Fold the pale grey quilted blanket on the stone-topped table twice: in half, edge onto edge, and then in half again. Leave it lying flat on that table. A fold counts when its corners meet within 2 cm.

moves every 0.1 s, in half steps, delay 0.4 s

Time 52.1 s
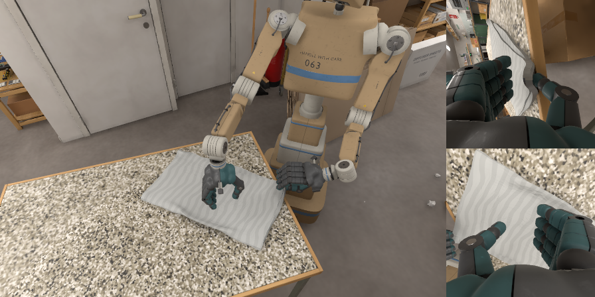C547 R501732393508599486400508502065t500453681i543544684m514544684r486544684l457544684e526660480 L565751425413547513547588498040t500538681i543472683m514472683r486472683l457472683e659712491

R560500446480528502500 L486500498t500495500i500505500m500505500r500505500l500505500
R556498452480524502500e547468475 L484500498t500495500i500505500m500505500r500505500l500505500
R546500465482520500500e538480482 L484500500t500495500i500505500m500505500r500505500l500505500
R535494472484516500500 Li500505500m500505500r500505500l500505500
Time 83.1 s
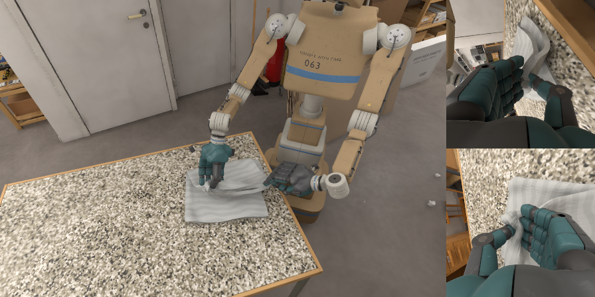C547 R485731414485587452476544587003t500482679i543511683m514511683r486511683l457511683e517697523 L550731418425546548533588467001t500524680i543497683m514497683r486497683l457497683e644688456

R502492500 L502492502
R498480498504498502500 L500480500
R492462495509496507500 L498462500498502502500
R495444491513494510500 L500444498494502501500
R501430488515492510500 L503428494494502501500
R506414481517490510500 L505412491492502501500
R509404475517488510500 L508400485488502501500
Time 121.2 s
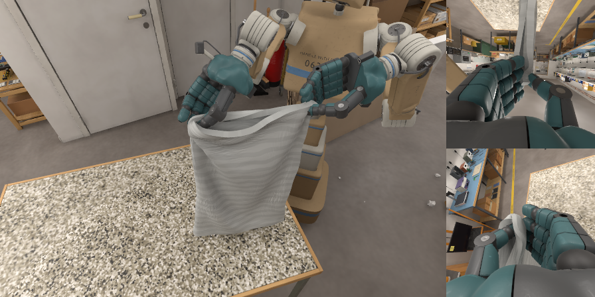C547 R486611374444561444463542583001t500487678i543514683m514514683r486514683l457514683e528628472 L556607387409536481523508403000t500524680i543498683m514498683r486498683l457498683e652651430

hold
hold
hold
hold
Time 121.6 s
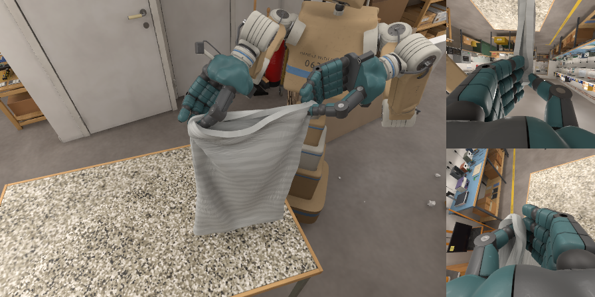C547 R486611374444561444463542583001t500487678i543514683m514514683r486514683l457514683e528628472 L556607387409536481523508403000t500524680i543498683m514498683r486498683l457498683e652651430

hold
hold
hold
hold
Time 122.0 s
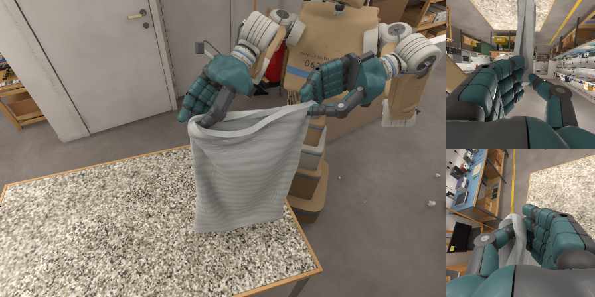C547 R486611374444561444463542583001t500487678i543514683m514514683r486514683l457514683e528628472 L556607387409536481523508403000t500524680i543498683m514498683r486498683l457498683e652651430

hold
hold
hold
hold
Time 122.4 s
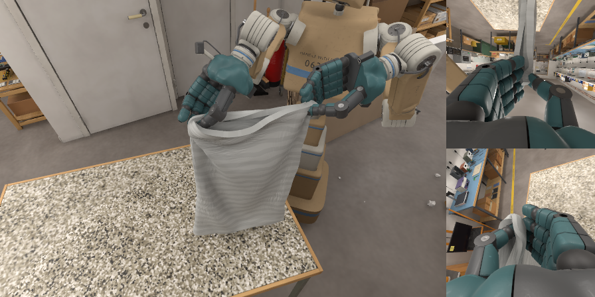C547 R486611374444561444463542583001t500487678i543514683m514514683r486514683l457514683e528628472 L556607387409536481523508403000t500524680i543498683m514498683r486498683l457498683e652651430

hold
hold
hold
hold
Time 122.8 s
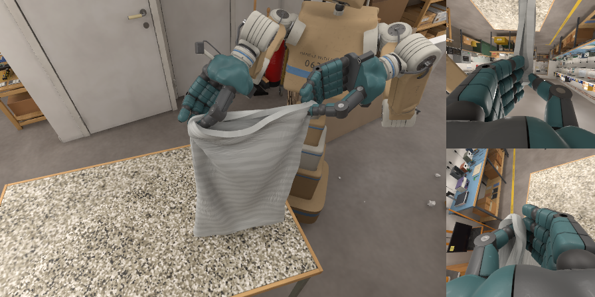C547 R486611374444561444463542583001t500487678i543514683m514514683r486514683l457514683e528628472 L556607387409536481523508403000t500524680i543498683m514498683r486498683l457498683e652651430

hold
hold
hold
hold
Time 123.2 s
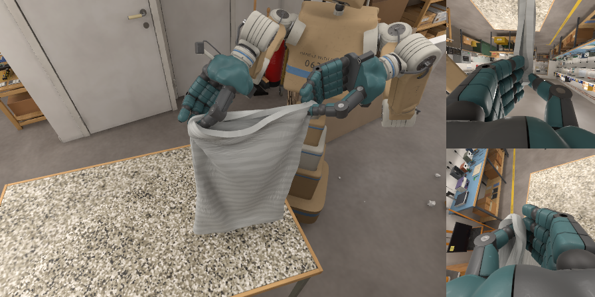C547 R486611374444561444463542583001t500487678i543514683m514514683r486514683l457514683e528628472 L556607387409536481523508403000t500524680i543498683m514498683r486498683l457498683e652651430

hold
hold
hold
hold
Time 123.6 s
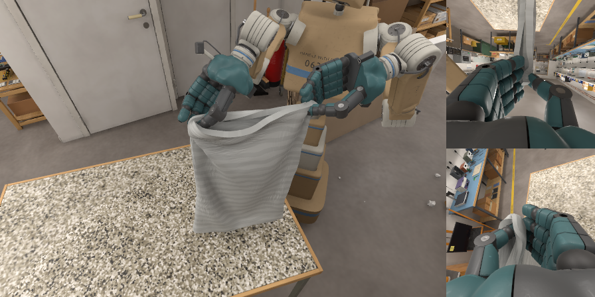C547 R486611374444561444463542583001t500487678i543514683m514514683r486514683l457514683e528628472 L556607387409536481523508403000t500524680i543498683m514498683r486498683l457498683e652651430

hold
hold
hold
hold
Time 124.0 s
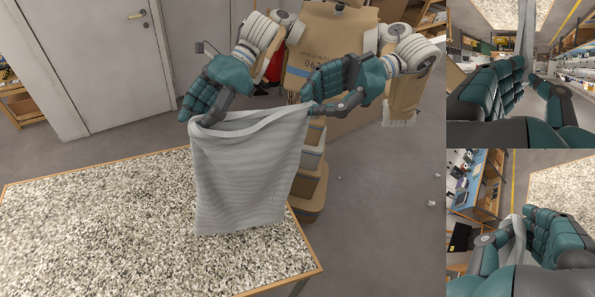C547 R486611374444561444463542583001t500487678i543514683m514514683r486514683l457514683e528628472 L556607387409536481523508403000t500524680i543498683m514498683r486498683l457498683e652651430

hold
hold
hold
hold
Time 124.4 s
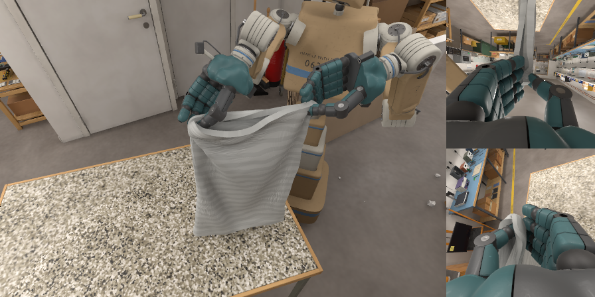C547 R486611374444561444463542583001t500487678i543514683m514514683r486514683l457514683e528628472 L556607387409536481523508403000t500524680i543498683m514498683r486498683l457498683e652651430

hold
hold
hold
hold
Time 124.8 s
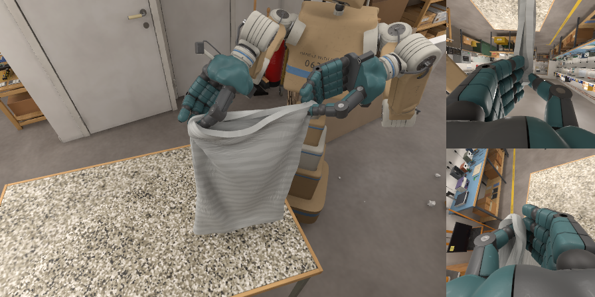C547 R486611374444561444463542583001t500487678i543514683m514514683r486514683l457514683e528628472 L556607387409536481523508403000t500524680i543498683m514498683r486498683l457498683e652651430

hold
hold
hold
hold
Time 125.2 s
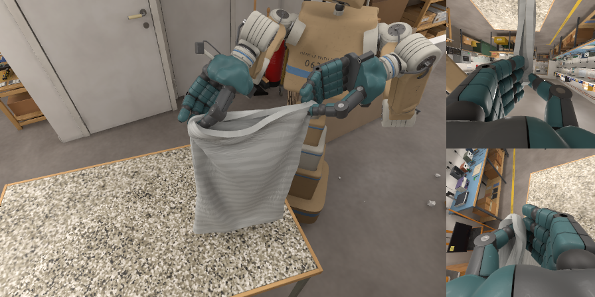C547 R486611374444561444463542583001t500487678i543514683m514514683r486514683l457514683e528628472 L556607387409536481523508403000t500524680i543498683m514498683r486498683l457498683e652651430

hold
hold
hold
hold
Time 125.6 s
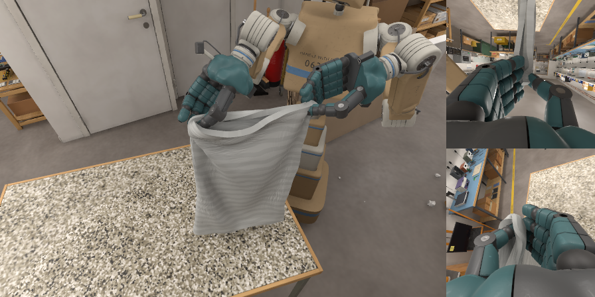C547 R486611374444561444463542583001t500487678i543514683m514514683r486514683l457514683e528628472 L556607387409536481523508403000t500524680i543498683m514498683r486498683l457498683e652651430

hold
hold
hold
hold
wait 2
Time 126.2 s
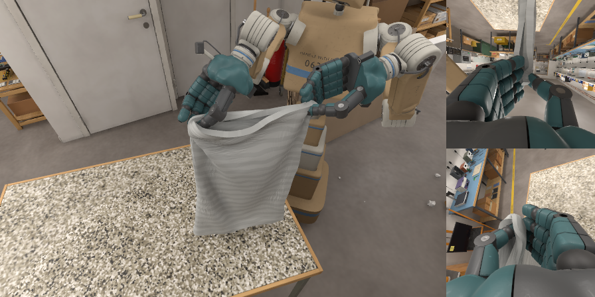C547 R486611374444561444463542583001t500487678i543514683m514514683r486514683l457514683e528628472 L556607387409536481523508403000t500524680i543498683m514498683r486498683l457498683e652651430

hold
R502500504
R502506504
R504514504
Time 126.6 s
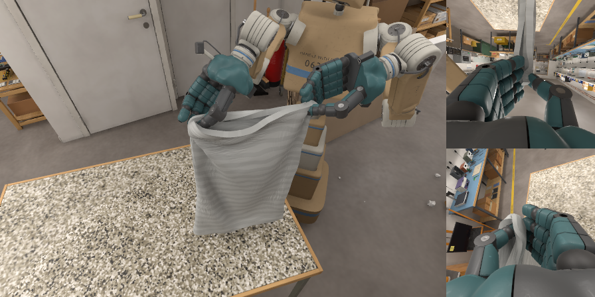C547 R486611374444561444463542583001t500487678i543514683m514514683r486514683l457514683e528628472 L556607387409536481523508403000t500524680i543498683m514498683r486498683l457498683e652651430

R504516504
R504514504
R502508502
R502502502t500504499
hold
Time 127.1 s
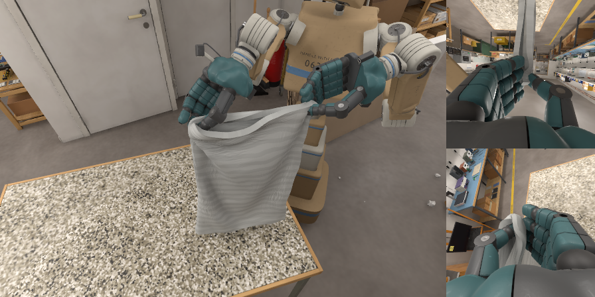C547 R486614374444561444463542583001t500487678i543514683m514514683r486514683l457514683e527631472 L556607387409536481523508403000t500524680i543498683m514498683r486498683l457498683e652651430

hold
Rr500497500
Ri500497500m500497500l500497500
hold
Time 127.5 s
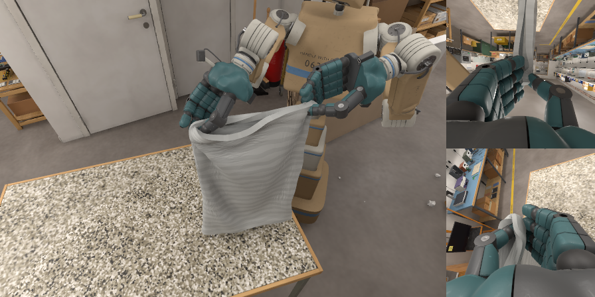C547 R486616374444561444463542583001t500487678i543514683m514514683r486514683l457514683e527632472 L556607387409536481523508403000t500524680i543498683m514498683r486498683l457498683e652651430

hold
Rt500505498i500497499m500497499r500497499l500497499
hold
hold
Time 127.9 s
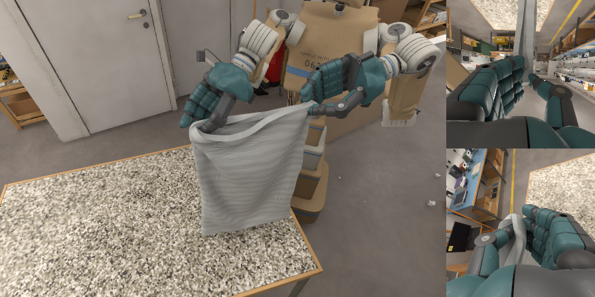C547 R486616374444561444463542583000t500487679i543513683m514513683r486513683l457513683e527632472 L556607387409536481523508403000t500524680i543498683m514498683r486498683l457498683e652651430

hold
hold
hold
R495514506498498498500 L497514506504502498500
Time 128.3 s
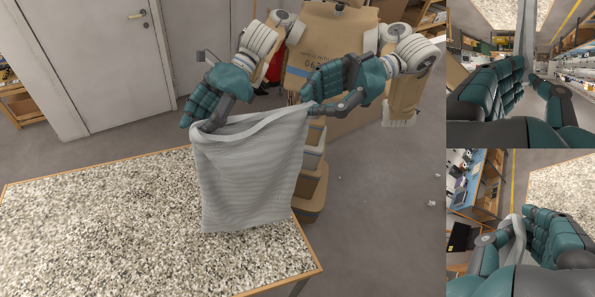C547 R486616374444561444463542583000t500487679i543513683m514513683r486513683l457513683e527632472 L556607387409536481523508403000t500524680i543498683m514498683r486498683l457498683e652651430

R487536511499496494500 L491534509509504495500
R481552524499496488500 L485548523513510491500
R481552542502496484500 L485550541515516488500
R483552562506498483500 L487552559518522486500
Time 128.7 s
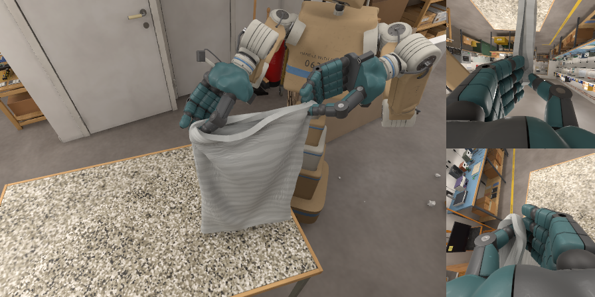C547 R486617374444561444463542583000t500487679i543513683m514513683r486513683l457513683e527633472 L556607387409536481523508403000t500524680i543498683m514498683r486498683l457498683e651651430

R483552577508498485500 L488550573518526486500
R485554581510498487500 L489552577518528486500
R485556579510498487500 L490554575520530486500
R488556573509498489500 L488556571521530488500
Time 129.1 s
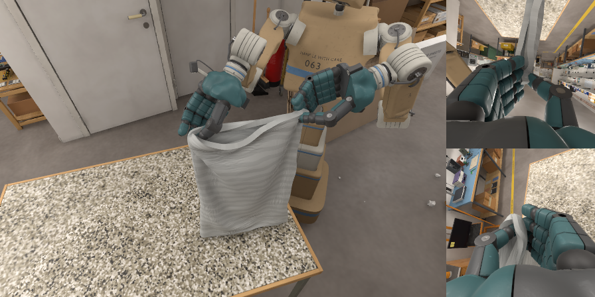C547 R482628380451566443465545582000t500487679i543513683m514513683r486513683l457513683e519643478 L553618393411545494515517403000t500524680i543498683m514498683r486498683l457498683e648655432

R488556571511498491500 L488556569521528488500
R488556571511498493500 L490556569523528491500
R488552571511498495500 L490552569525528493500
R490548571508496497500 L490550567525526493500
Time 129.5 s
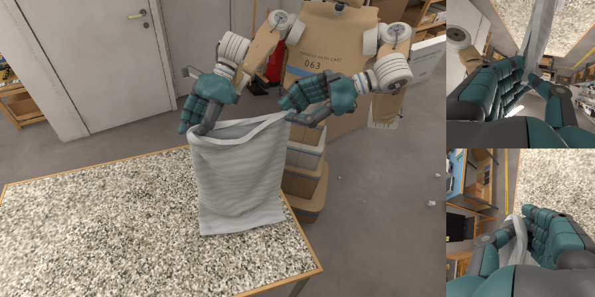C547 R479641397459574446468543584000t500487679i543513683m514513683r486513683l457513683e508654489 L549631410417553520497530405000t500523679i543498683m514498683r486498683l457498683e642659436

R490542567508496499500 L489546565525526495500
R491540565508498499500 L491542563527524497500
R493542562510498499500 L491544559528522497500
R494550558512498499500 L492552553530520497500
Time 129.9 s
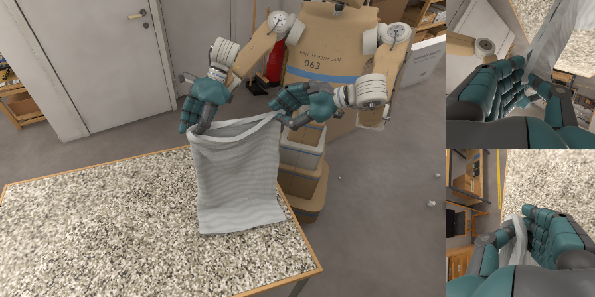C547 R476652410462578450468539586000t500487678i543513683m514513683r486513683l457513683e502661498 L546642424426552542482545413000t500523679i543498683m514498683r486498683l457498683e637664441

R494558552512498497500 L495564546533516496500
R495572544513500493500 L498576538535510492500
R496584538515500490500 L498588532533506490500
R498592534515502488500 L501596526532500487500
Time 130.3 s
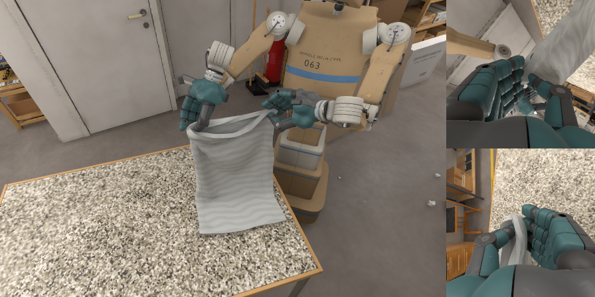C547 R474662424463581454466535588000t500487678i543513683m514513683r486513683l457513683e495667512 L543653438437543565469562428000t500523679i543498683m514498683r486497683l457498683e632669447

R501592530513502489500 L502596518530496485500
R502590516509502489500 L506596505522490482500
R504588502503502488500 L509596489516486480500
R507588493501502488500 L512596479511482477500
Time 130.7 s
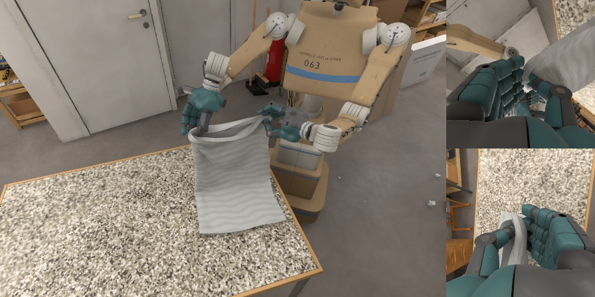C547 R472681434468587463468527591000t500488678i543513683m514513683r486513683l457513683e494676524 L542673447446526580468582452000t500523679i543498683m514498683r486497683l457498683e630679457

R508586487501502488500 L515592474507480477500
R511576475497502492500 L516584462503476476500
R514564461491502493500 L520576448499474476500
R518556450487500494500 L521566438494472477500
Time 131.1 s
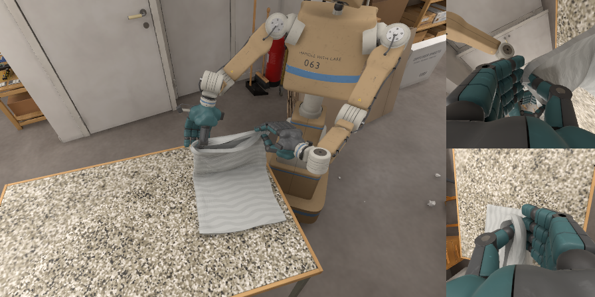C547 R472702437475592468471524593000t500488678i543513683m514513683r486513683l457513683e499684528 L542695447442520579483592465000t500523679i543498683m514498683r486498683l457498683e633685460

R516550443486500496500 L522560432494472477500
R518544446486500498500 L521554436494472479500
R517536452486500500500 L518548444494474483500
R514528461488502501500 L515538455494478485500
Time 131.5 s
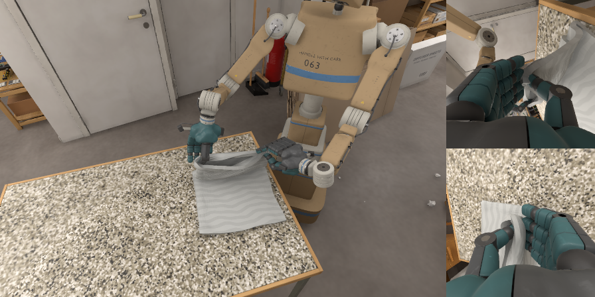C547 R474719429482592466474529592000t500488678i543513683m514513683r486513683l457513683e506690526 L545714437434529569506594466000t500523679i543498683m514498683r486498683l457498683e639687459

R510520469490502501500 L512526465495482489500
R506512479 L511518475497488494500
R506506487496500502500 L510510485499492494500
L505500494
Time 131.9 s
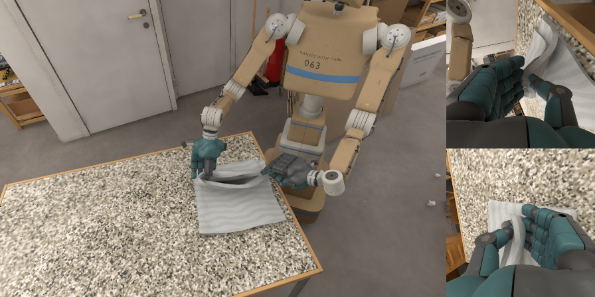C547 R477730418483589458475538589000t500488678i543513683m514513683r486513683l457512683e513694522 L548727423426541554526591466000t500523679i543498683m514498683r486498683l457498683e643688457

L504496500498498500500
R502494502
hold
hold
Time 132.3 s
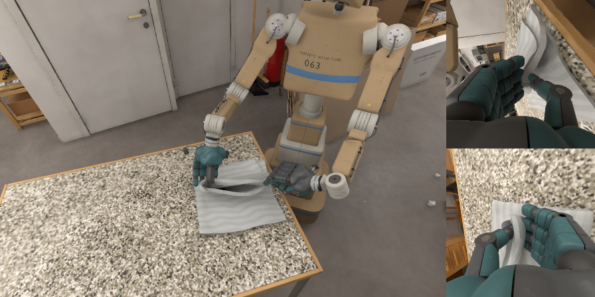C547 R479734413483587454475541588000t500488678i543512683m514512683r486512683l457512683e515694521 L550731417425546548533588467000t500523679i543498683m514498683r486498683l457498683e644687456

hold
hold
hold
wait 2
Rt500504499
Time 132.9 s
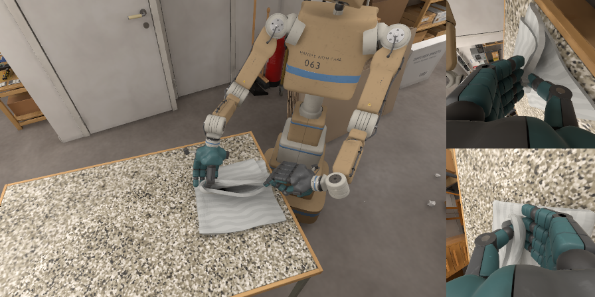C547 R479733413483587454475541588000t500487679i543513683m514513683r486513683l457513683e515695521 L549731417425546547533588467000t500523679i543498683m514498683r486498683l457498683e644688456

Rt500502499i500498499m500498499r500498499l500498499
Rt500501500i500499500m500499500r500499500l500499500
hold
R500496502t500501500
R498496502
R496494502t500501500
R494494501
R492496501
R492496501t500501500
R494494501
R504496502t500501500 L504496502
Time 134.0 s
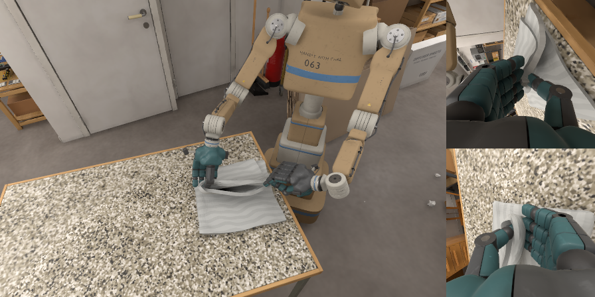C547 R478733413483587454475542588001t500486679i543513683m514513683r486513683l457513683e514694521 L549731417425546547533588467000t500524679i543498683m514498683r486497683l457498683e644688456

R506496503
hold
hold
hold
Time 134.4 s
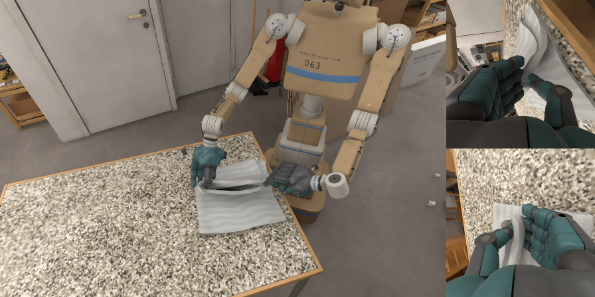C547 R477733413483587454475542588001t500486680i543513683m514513683r486513683l457513683e514694521 L549731417425546547533588467000t500523679i543497683m514497683r486497683l457497683e644688456

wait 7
R500494500504490502500
R500492500509480507500t500501500
R498492500511476509500
R498494502511474509500
